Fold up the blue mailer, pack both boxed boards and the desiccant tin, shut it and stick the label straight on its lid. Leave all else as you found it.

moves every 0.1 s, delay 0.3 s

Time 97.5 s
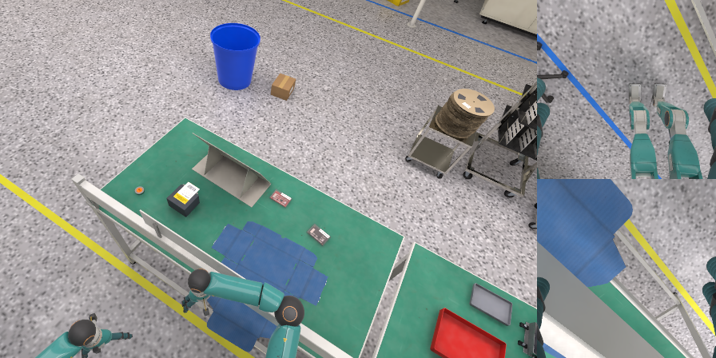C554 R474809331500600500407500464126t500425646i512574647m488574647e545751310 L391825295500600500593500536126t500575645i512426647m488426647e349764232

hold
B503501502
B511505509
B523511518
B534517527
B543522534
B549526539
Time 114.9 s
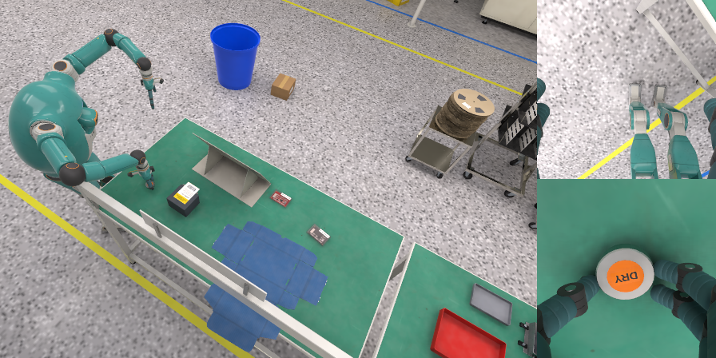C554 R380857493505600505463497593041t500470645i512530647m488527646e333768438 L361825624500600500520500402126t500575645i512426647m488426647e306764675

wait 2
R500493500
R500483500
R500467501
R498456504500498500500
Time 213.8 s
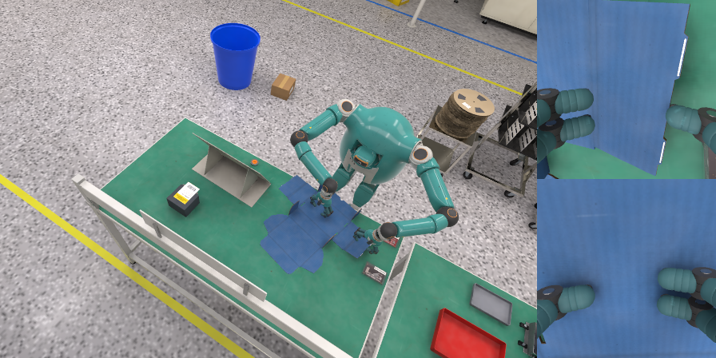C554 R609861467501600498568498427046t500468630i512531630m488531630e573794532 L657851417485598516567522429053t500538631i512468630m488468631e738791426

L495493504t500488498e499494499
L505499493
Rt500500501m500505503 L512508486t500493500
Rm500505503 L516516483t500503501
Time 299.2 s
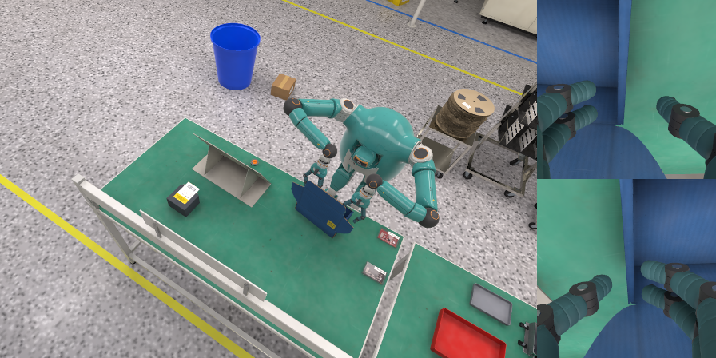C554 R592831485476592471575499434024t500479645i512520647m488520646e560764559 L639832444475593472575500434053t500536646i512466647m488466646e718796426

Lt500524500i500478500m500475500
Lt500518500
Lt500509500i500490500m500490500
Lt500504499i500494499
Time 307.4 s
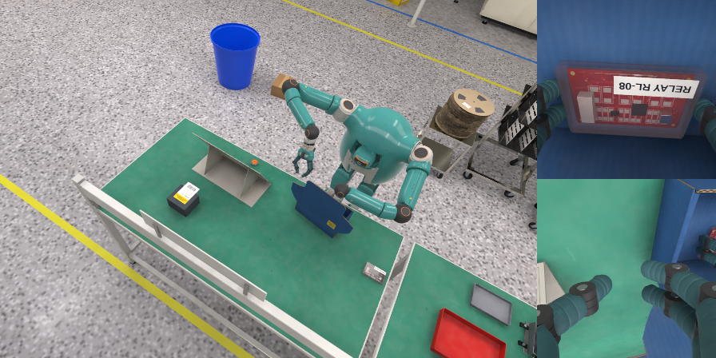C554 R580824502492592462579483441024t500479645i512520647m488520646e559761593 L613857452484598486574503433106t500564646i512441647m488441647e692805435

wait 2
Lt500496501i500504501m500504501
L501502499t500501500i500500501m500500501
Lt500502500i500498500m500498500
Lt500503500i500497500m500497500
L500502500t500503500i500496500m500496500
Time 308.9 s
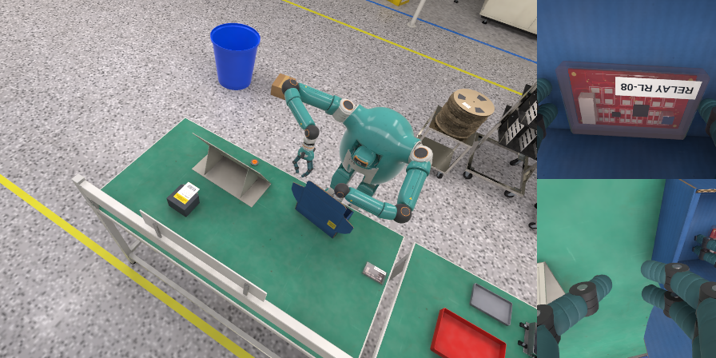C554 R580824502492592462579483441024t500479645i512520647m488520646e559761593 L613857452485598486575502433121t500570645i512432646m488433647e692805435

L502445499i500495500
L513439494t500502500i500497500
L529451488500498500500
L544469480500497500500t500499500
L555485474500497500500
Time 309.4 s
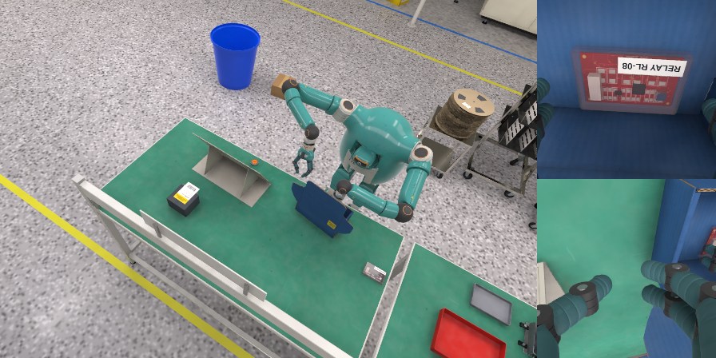C554 R580823502492592462579483441024t500479645i512520647m488520646e559761593 L614842452484598486574503433126t500575645i512427646m488428647e693796433

L558496469501496499500
L556499464500496499500
L547504456500496499500
L540509449500496500500
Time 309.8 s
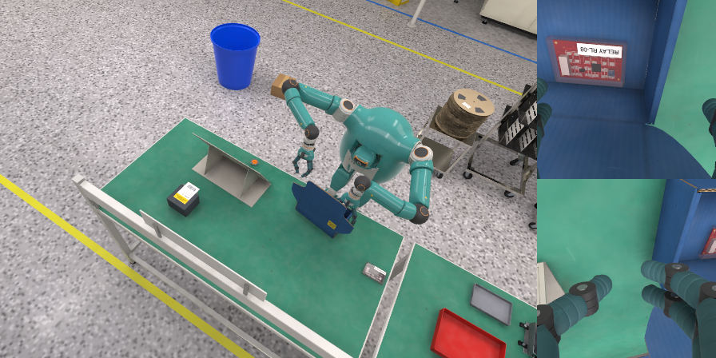C554 R580824502492592462579483441024t500479645i512520647m488520646e559761593 L634830442484598485577503436126t500574645i512428646m488427647e715792426

L534512444500496500500
L532512442500496500500e532494504
L531513442500497499500e525494504
L531513443500497499500
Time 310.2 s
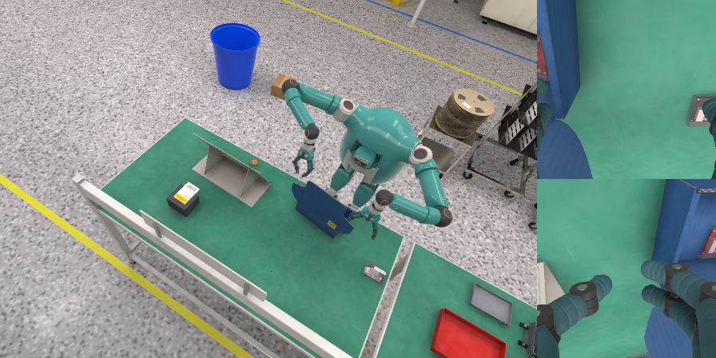C554 R580824502492592462579483441024t500479645i512520647m488520646e559761593 L653833421485598485581503441126t500574645i512428646m488428647e737791425

L530515444499496500500
L527518447499496500500
L515526464
L502531483
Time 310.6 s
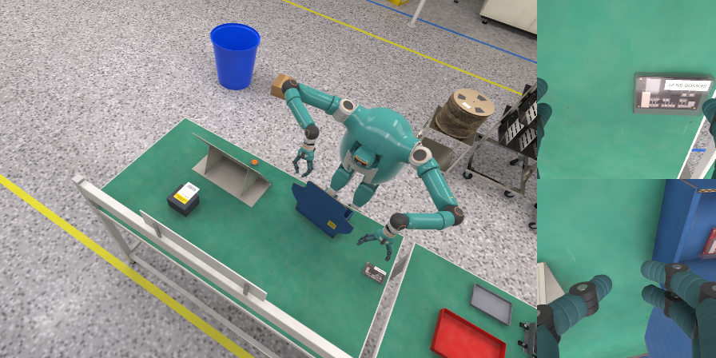C554 R580823502492592462579483441024t500479645i512520647m488520646e559761593 L666838395487598485584503445126t500574645i512428646m488428647e746790427

L498522495
hold
hold
hold
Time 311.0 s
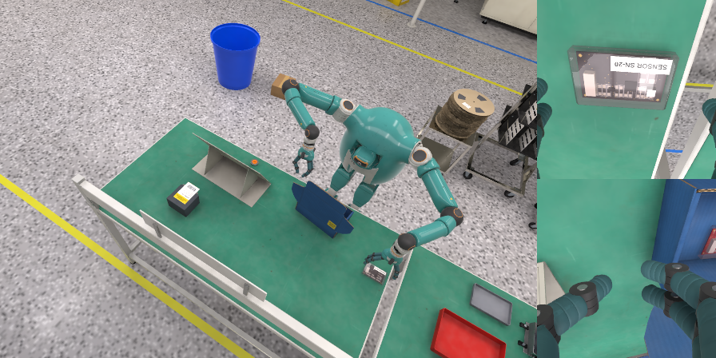C554 R580824502492592462579483441024t500479645i512520647m488520646e558761593 L671850382487598485585503448126t500574645i512428646m488428647e745795427

L497508501
L494514501
L496514501
L498511500
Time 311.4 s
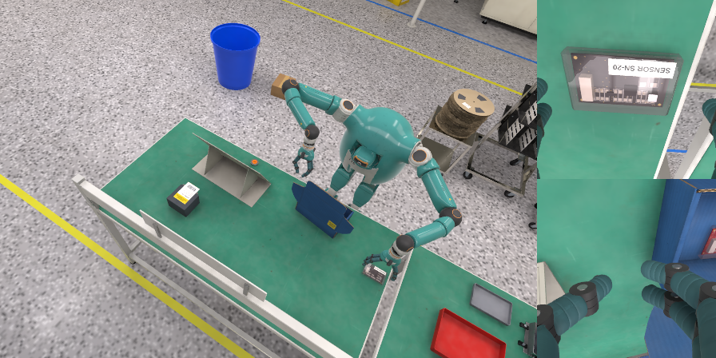C554 R580823502492592462579483441024t500479645i512520647m488520646e559761593 L671850382487598484585503448126t500574645i512428646m488428647e744795427

L500510500
L500509500
L500505500
L500502500
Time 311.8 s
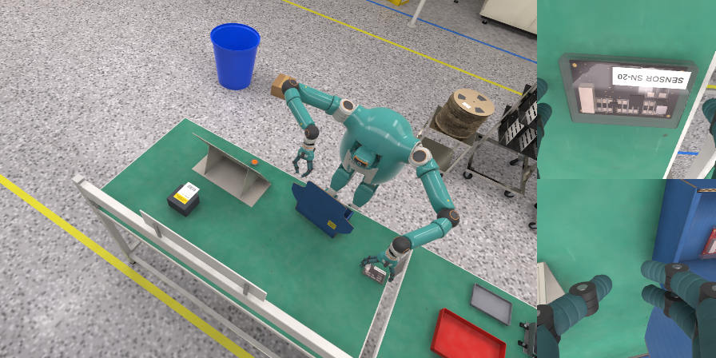C554 R580824502492592462579483441024t500479645i512520647m488520646e558761593 L670856382487598484585503448126t500574645i512428646m488428647e743798427

hold
hold
Lt500491501i500509500m500508500
Lt500487501i500512500m500511500
Lt500488500i500511500m500510499
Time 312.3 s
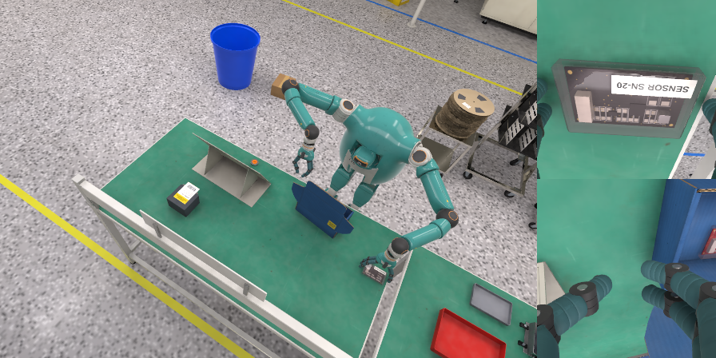C554 R580824502492592462579483441024t500479645i512520647m488520646e558761593 L670858382487598484585503448126t500574645i512428646m488428647e743799427

Lt500504500i500509500m500510499
Li500499500m500504500
Lt500500501i500501500m500499500
Lt500490501i500505501m500502501
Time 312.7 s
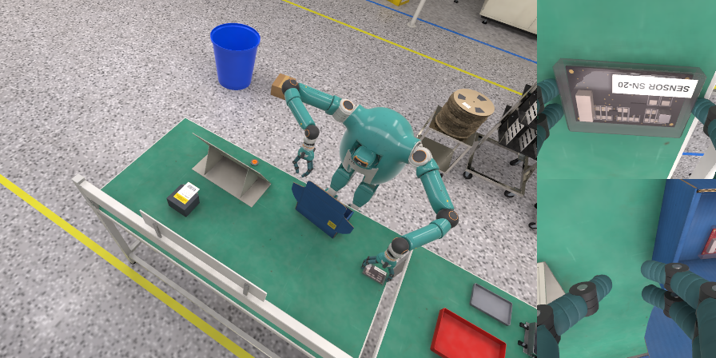C554 R580824502492592462579483441024t500479645i512520647m488520646e558761593 L670858382487598484585502448108t500565645i512440647m488440647e743798427

Lt500486502i500509501m500506501
hold
Lt500490501i500509501m500508501
Li500509501m500508501
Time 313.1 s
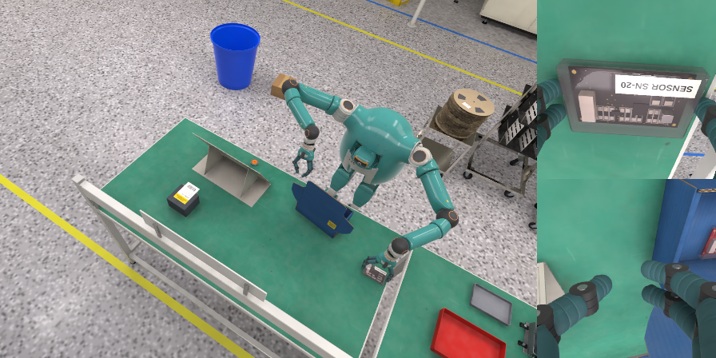C554 R580824502492592462579483441024t500479645i512520647m488520646e559761593 L670858382487598484585503448106t500564646i512441647m488441647e743798427

hold
Lm500509501
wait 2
L500488500
L500474501
L496458507500501500500
L491450518
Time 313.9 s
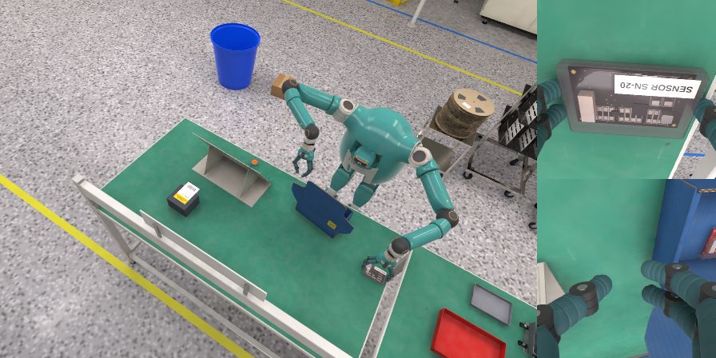C554 R580824502492592462579483441024t500479645i512520647m488520646e558761593 L670856382487598484585503448106t500564646i512442647m488441647e743798427

L483461535500502500500e499483499
L476479551500503500500e495491499
L472488558500504500500e489498498
L472490559500504500500e483501496
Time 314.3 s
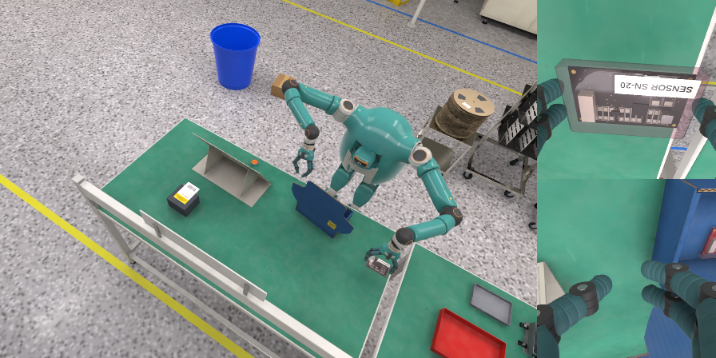C554 R580823502492592462579483441024t500479645i512520647m488520646e559761593 L666838391487598484584503446106t500564646i512442647m488441647e743790426

L473490558501503500500
L472489558501503500500
L467490555501504500500
L461494551501504500500
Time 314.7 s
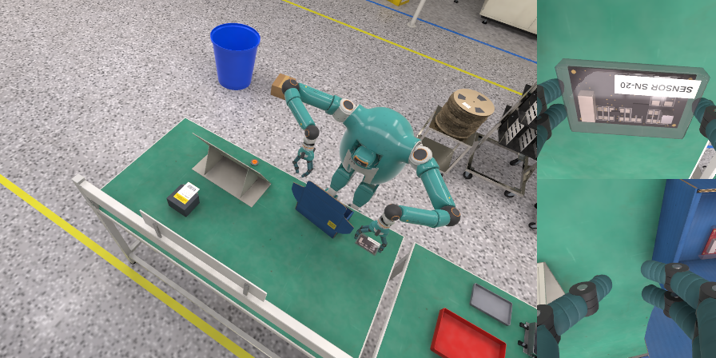C554 R580824502492592462579483441024t500479645i512520647m488520646e558761593 L655833417486598484581502442106t500564646i512442647m488441647e736790425

L452498542500503500500
L445501534500504500500
L442504529501504500500
L444509525501503500500
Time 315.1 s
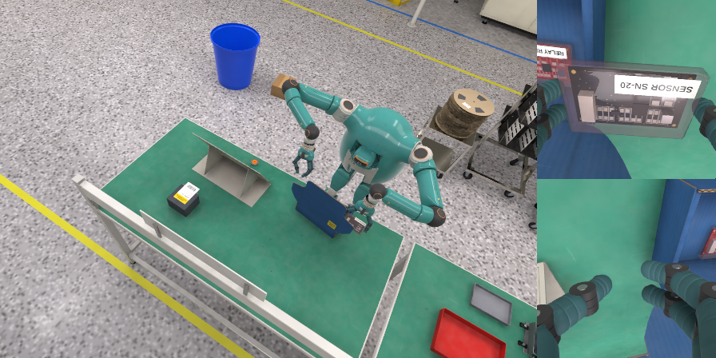C554 R580824502492592462579483441024t500479645i512520647m488520646e559761593 L638830439485598485578502438106t500564646i512442647m488441647e715792425

L459524518500502501500
L477538510500502501500
L491543504
L498539500
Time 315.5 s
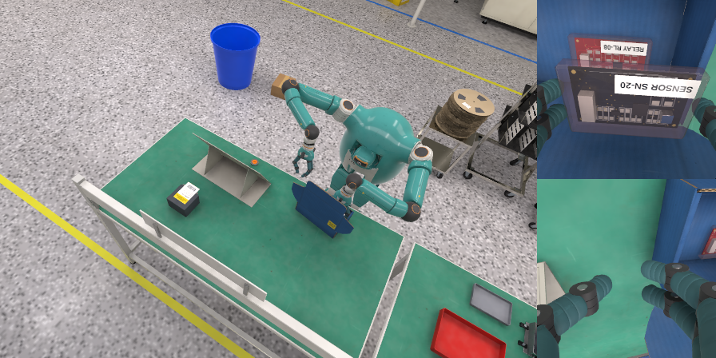C554 R579824502492592462579483441024t500479645i512520647m488520646e559761593 L616835451485598486575502434106t500564646i512442647m488441647e693795432

L501529500
L501518500
L500508500
hold
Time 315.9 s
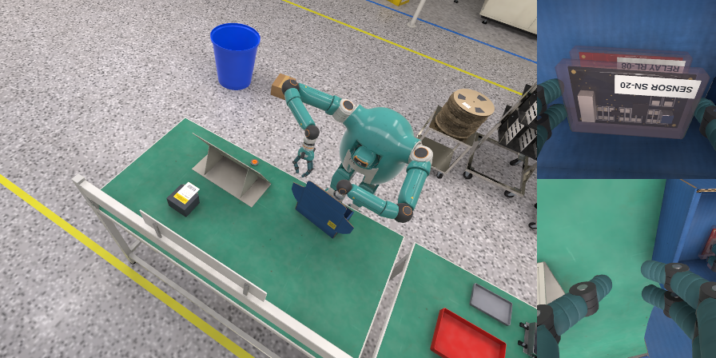C554 R580824502492592462579483441024t500479645i512520647m488520646e559761593 L613852452485598487575503433106t500564646i512442647m488441647e692804434

hold
Lt500492502i500506501m500505501
Lt500497500i500502500m500502500
Lt500501500i500499500m500499500
Lt500502500i500498500m500498500
Lt500503500i500497500m500497500
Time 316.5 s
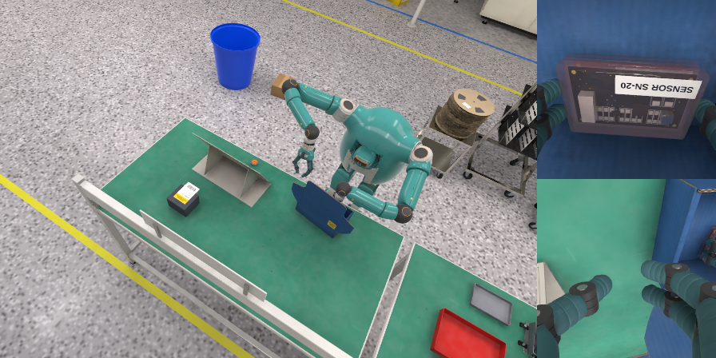C554 R580824502492592462579483441024t500479645i512520647m488520646e559761593 L613853452484598487574503433107t500565645i512441647m488441647e693805435

Lt500504500i500496500m500496500
Lt500503500i500493500m500494500
Lt500501500m500494500
Lt500499500
hold
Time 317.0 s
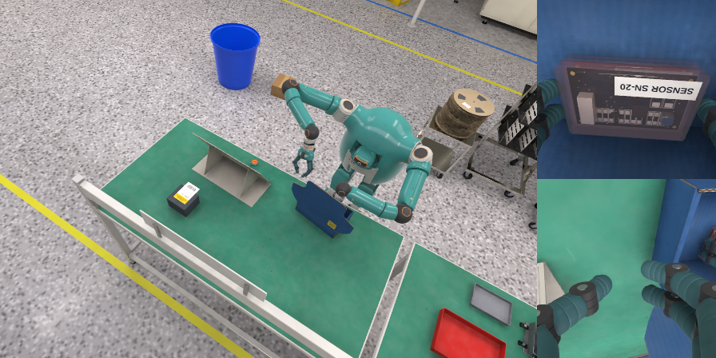C554 R580824502492592462579483441024t500479645i512520647m488520646e559761593 L613854452484598487574503433115t500569645i512438647m488437647e693805435

hold
hold
R476506515503504499500t500491500i500509500m500508500 L500472499e498481497
R452513530506508497500t500483500i500517500m500517500 L504445498
R443515536507510497500t500478500i500522500m500522500 L518444492499500502500
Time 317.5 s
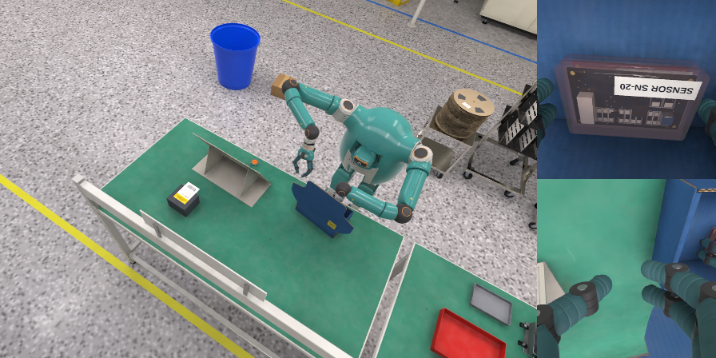C554 R580824502492592462579483441024t500479645i512520647m488520646e559761593 L613854452484598487574503433120t500569645i512432647m488432647e693805435

R444516536508510497500 L536461485500500503500
R444514534508511497500 L550475476500500504500
R444514534508511497500 L558487472500501505500
R444515535508510497500 L561493472500501505500
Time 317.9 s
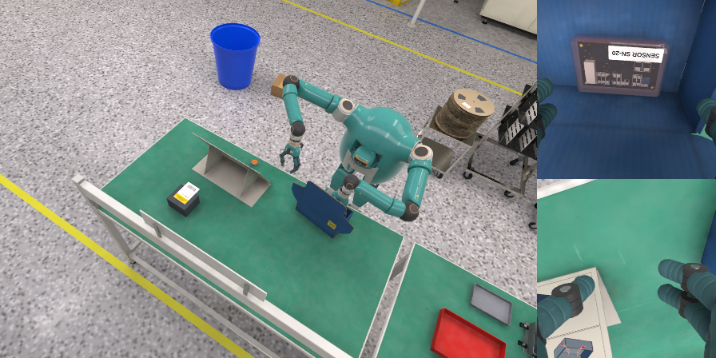C554 R557830517492596472569486429064t500459645i512540647m488540647e561763606 L621832448482597486574505433120t500569645i512432647m488432647e700794430

R445514535508510498500 L560493473500501505500
R445516534508510498500e497504495 L560493473499501505500
R449520530507509498500e495505490 L560493472499500505500
R467528519505506499500 L560493471500500505500
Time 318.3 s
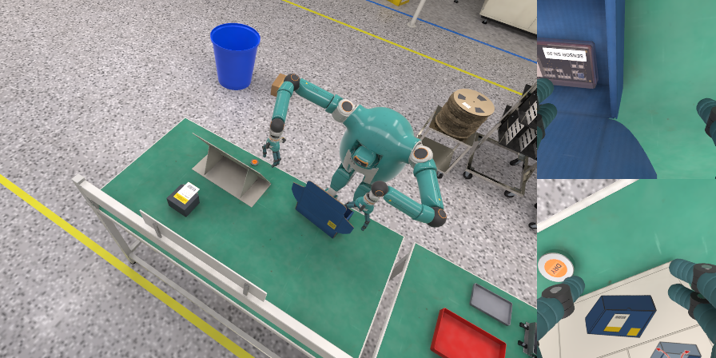C554 R532836533493599485556491418070t500456645i512543647m488543646e562765609 L647828435473595486573511432120t500569645i512432647m488432647e733791425

R487533506 L556495474500501504500
R496520500 L534494484
R499508500 L512498495500500501500
hold
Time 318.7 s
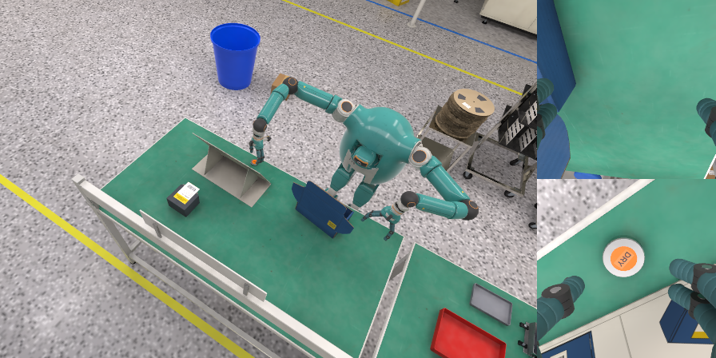C554 R517847542495600493549496413070t500456645i512543647m488543646e560768605 L672825423466593486571516431120t500569645i512433647m488432647e766779435

R500500499
hold
hold
R500499499
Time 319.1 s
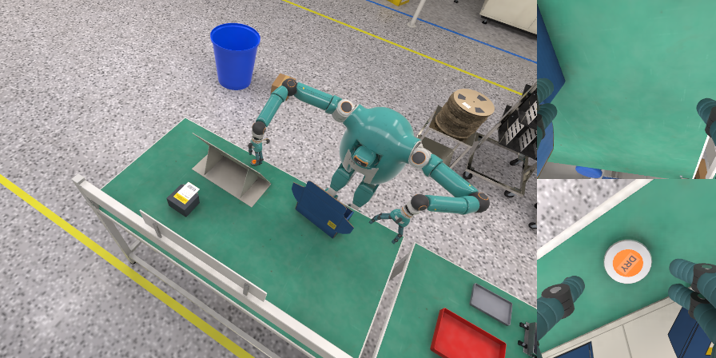C554 R517850542495600493549496413070t500456645i512543647m488543646e559769605 L675824421465592486571517431120t500569645i512433647m488432647e770776438

R500499499 L501500499
hold
R501499500 L500500500
hold
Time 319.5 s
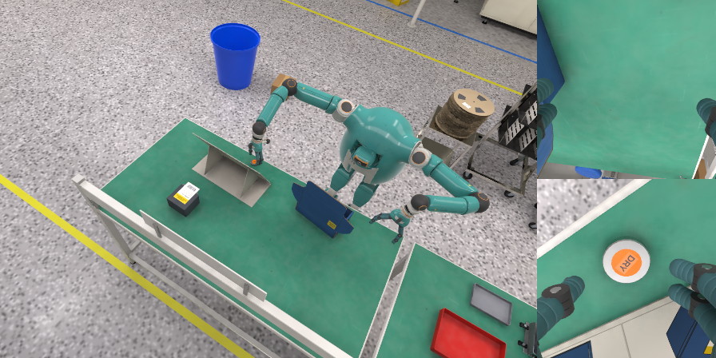C554 R517849541495600493549496413070t500456645i512543647m488543646e559769605 L675824421465593486571516431120t500569645i512433647m488432647e770776438

hold
R502507500
R504514500
R503515500
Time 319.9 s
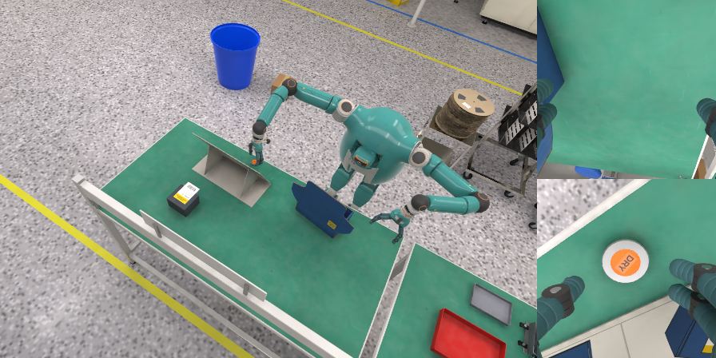C554 R517849541495600493549496413070t500456645i512543647m488543646e559769605 L675824421465593486571516431120t500569645i512433647m488432647e770776438

R501512500
R500510500
R500509500
hold
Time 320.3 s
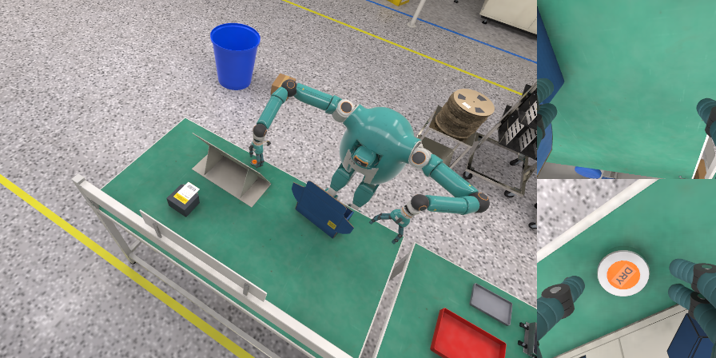C554 R519855541495600493549496413070t500456645i512543647m488543646e559771604 L675824421465593486571516431120t500569645i512433647m488432647e770776438

hold
hold
hold
hold
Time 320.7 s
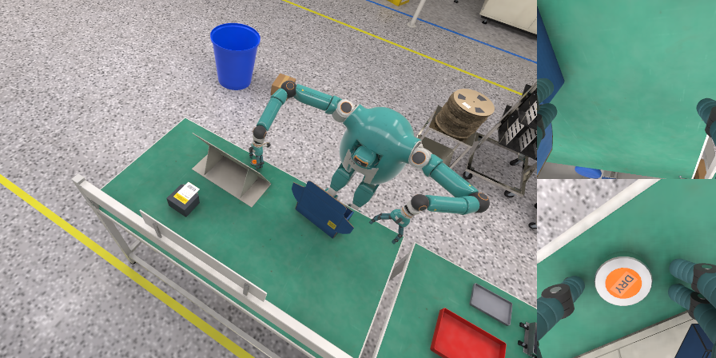C554 R518857541495600493549496413070t500456645i512543647m488543646e559772604 L675824421465593486571516431120t500569645i512433647m488432647e770776438

R500501500
R499501500
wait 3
Rt500509500i500492500m500491500
Rt500512500i500488500m500488500
Rt500512500i500488500m500488500
Rt500512500i500488500m500488500
Rt500502500i500499500m500499500
Rt500505499i500496499m500497499 L500500500
Rt500507498i500494498m500496499
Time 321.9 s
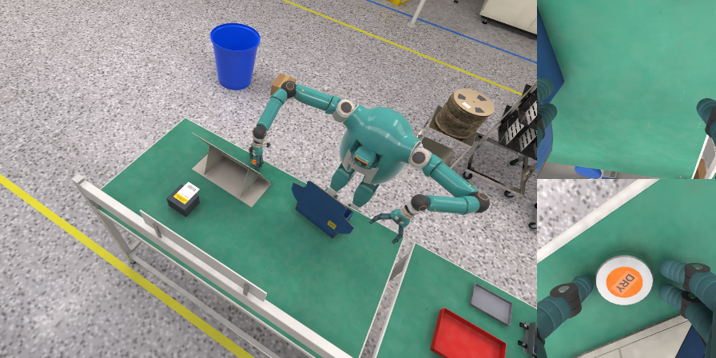C554 R518857541494600493549497413049t500466645i512533647m488532646e559772603 L675824421465593486571516431120t500569645i512433647m488432647e770776438

Rt500509498i500493499m500493499
hold
Rt500508499i500493499
hold
hold
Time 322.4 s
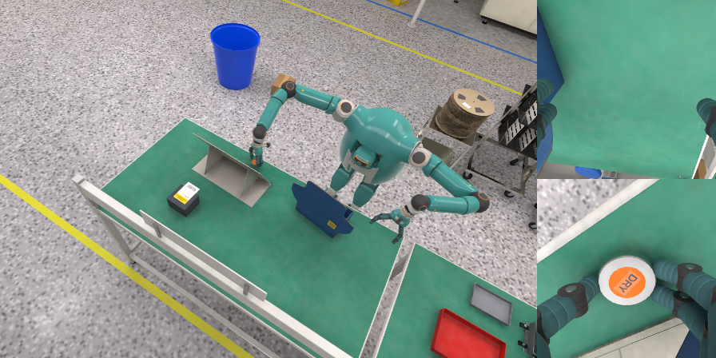C554 R518857541495600493549496413041t500470645i512529646m488527646e559772603 L675824421465593486571516431120t500569645i512433647m488432647e770776438

R500489500t500508498m500495499
R501476500
R506459496
R514451490500499500500
R529463479500497500500
R544481469500495500500e498491489
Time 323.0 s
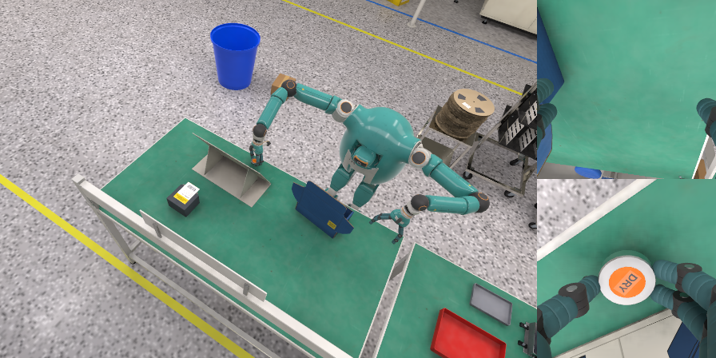C554 R519850541495600493549496413040t500471645i512529646m488527646e560768606 L675824421465593486571516431120t500569645i512433647m488432647e770776438

R551491464500494499500
R552493463500494499500
R552494464500495500500
R552493464500495500500
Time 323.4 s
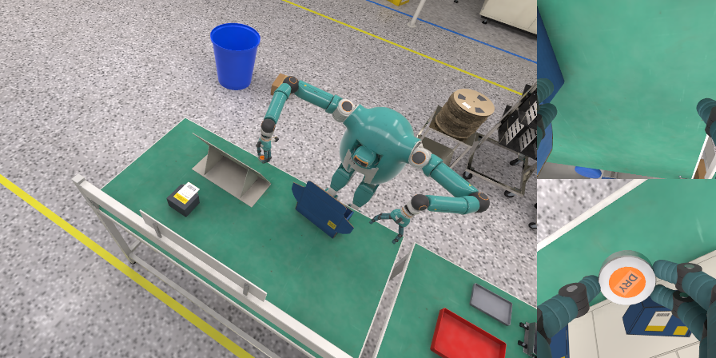C554 R534836530495600492553496416040t500471645i512529646m488527646e560764603 L675824421465593486571516431120t500569645i512433647m488432647e770777438

R552493464500494499500e496498465
R552493464500494499500e498496461
R552494463500494500500e500496457
R551493463500495500500e503497453
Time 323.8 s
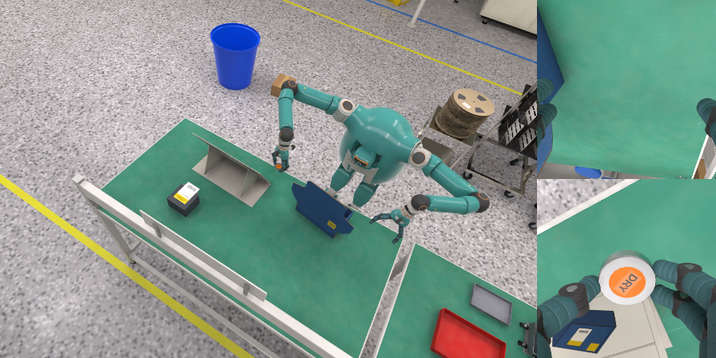C554 R556833514496600492560496420040t500471645i512529646m488527646e557764590 L675824421465593486571516431120t500569645i512433647m488432647e770776438

R552494464500495499500e506498451
R552494464500494499500e510498450
R551497464500494500500e514499449
R551501463499494500500e519501447
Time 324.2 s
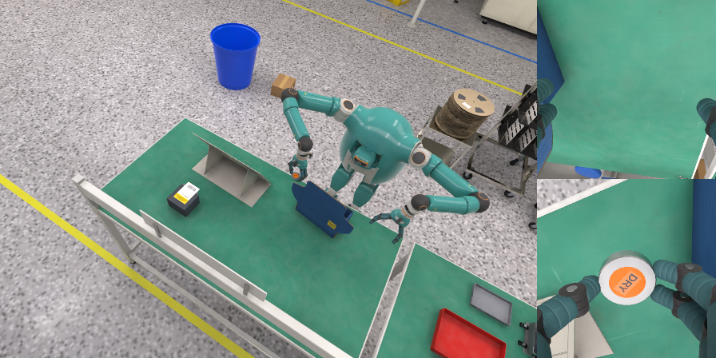C554 R579830497497600492567496426040t500471645i512529646m488527646e558763569 L675824421465593486571516431120t500569645i512433647m488432647e770776437

R547513466499495500500e520507451
R539524472500496500500e519513458
R523536483e511520472
R508543493499499499500e503523487
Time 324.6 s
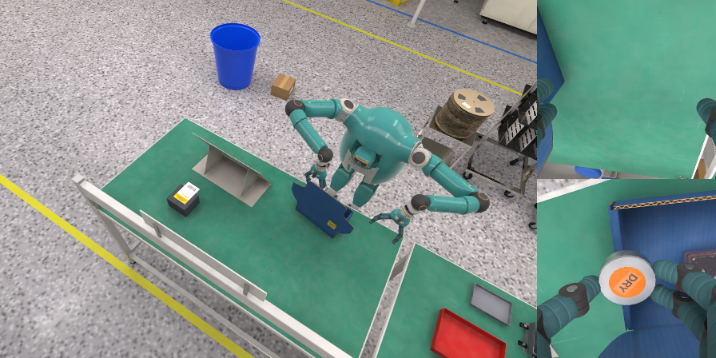C554 R601830481498600492573496432040t500471645i512529646m488527646e566763546 L675824421465593486571516431120t500569645i512433647m488432647e770776438

R502543499499499499500
R500535500
R500528501
R499517500
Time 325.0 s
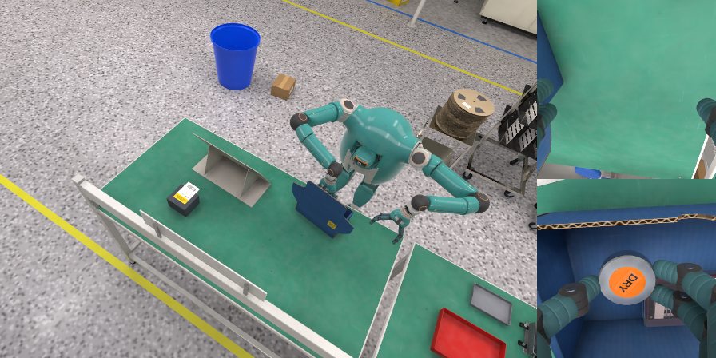C554 R610846474499600492575496434040t500471645i512529646m488527646e569773537 L675824421465593486571516431120t500569645i512433647m488432647e770776438

R500507500
hold
hold
hold
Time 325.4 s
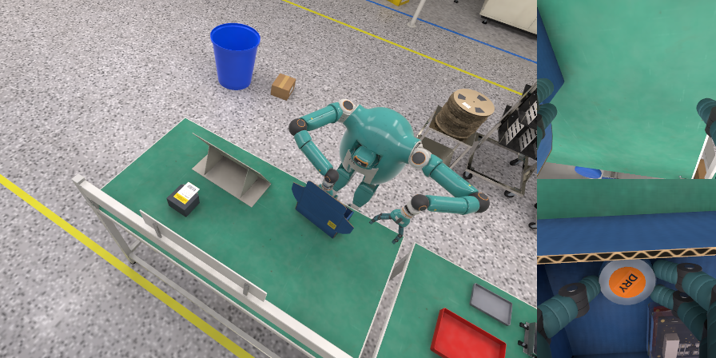C554 R610856474499600492575496434040t500471645i512529646m488527646e569778537 L675824421465593486571516431120t500569645i512433647m488432647e770776438

R500500500
hold
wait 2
Rt500505499i500496499m500496499
Rt500501500i500499500m500499500
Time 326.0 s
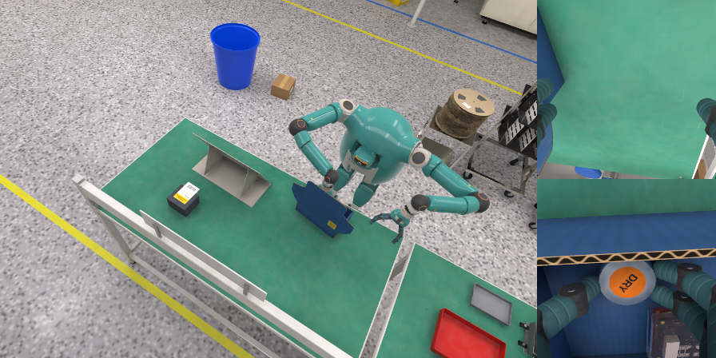C554 R610856474499600492575496434041t500470645i512529646m488528646e569778536 L675824421465593486571516431120t500569645i512433647m488432647e770776438

Rt500499500i500501500m500501500
Rt500497500i500502500m500503500
Rt500496500i500504500m500504500
Rt500494500i500505500m500506500
Rt500494500
Rt500494500m500504500
Rt500495501
hold
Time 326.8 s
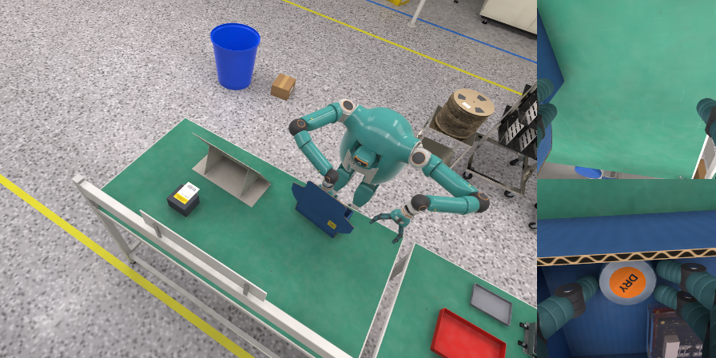C554 R610856474499600492575496434050t500465645i512534647m488533646e569778537 L675824421465593486571516431120t500569645i512433647m488432647e770776438

Rt500498501
hold
Rt500500501
Rt500501500
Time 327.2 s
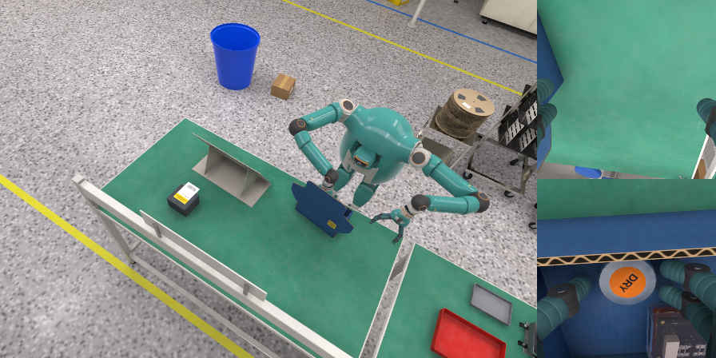C554 R610856474499600492575496434057t500461645i512535647m488535646e569778537 L675824421465593486571516431120t500569645i512433647m488432647e770776438

hold
R500491500t500506499i500493500m500494500 L496498500500503500500t500491500i500507500m500507500
R500467500t500512500i500488500m500489501 L486492498499513499500t500486500i500512500m500512500
R498446500499498500500t500512500m500488500 L478487497498521499500i500512500m500511500
R493439501499493500500t500507500i500495500m500495500 L475486497498523499500t500493500i500512500m500511500
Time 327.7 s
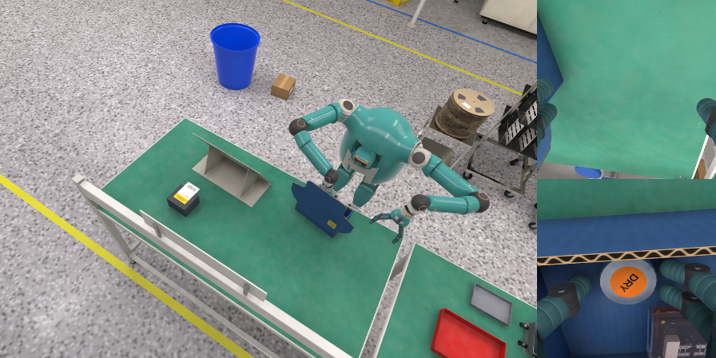C554 R610855475499600492575496434055t500462646i512534647m488535646e569777537 L674824421465593487570516430116t500567645i512434647m488434647e769777437

R488442501498486499500t500505500i500497500m500496500e495470519 L474487497498523499500t500496500i500512500m500512500
R482449502497478499500t500503499i500498499 L474486497498523499500t500496500i500512500m500512500
R477456503496472499500t500502500i500498500 L475486497498523499500t500495500i500512500m500512500
R475461502495470499500t500503500i500498500m500498500 L474486497498523499500t500493500i500512500m500512500
